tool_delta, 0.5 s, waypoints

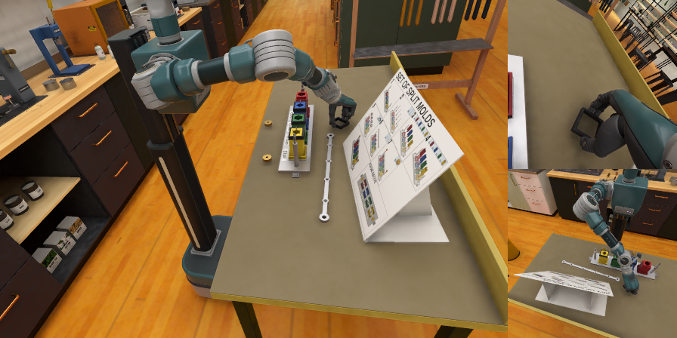R 245 606 988, 0 100 0, 82 0 57, 43, tips 15 17 124, 24 75 125, 7 76 125, -10 40 61, -21 39 55. Base. Camera 1481, -9 62 78, 99 14 0

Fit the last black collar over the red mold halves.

R500500483500500500485t501517497i499491498m500492498r499502496l499501497
